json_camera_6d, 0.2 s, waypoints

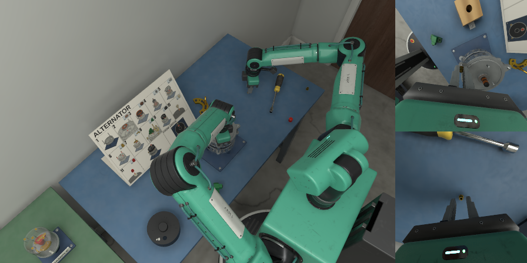R 250 -209 1582, 2 50 87, 5 86 -50, 26. L 83 40 1270, 2 50 86, -24 -83 50, 9. Camera 1306, -2 -50 -87
{"right": {"position": [0.250, -0.209, 1.582], "rotation": [0.998, -0.055, 0.012, 0.054, 0.864, -0.500], "gripper": 0.026}, "left": {"position": [0.083, 0.040, 1.270], "rotation": [-0.970, 0.222, -0.102, -0.243, -0.834, 0.495], "gripper": 0.009}}

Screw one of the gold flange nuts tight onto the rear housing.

{"right": {"position": [0.249, -0.209, 1.582], "rotation": [0.998, -0.056, 0.012, 0.054, 0.864, -0.500], "gripper": 0.026}, "left": {"position": [0.083, 0.044, 1.279], "rotation": [-0.966, 0.235, -0.110, -0.259, -0.831, 0.492], "gripper": 0.000}}
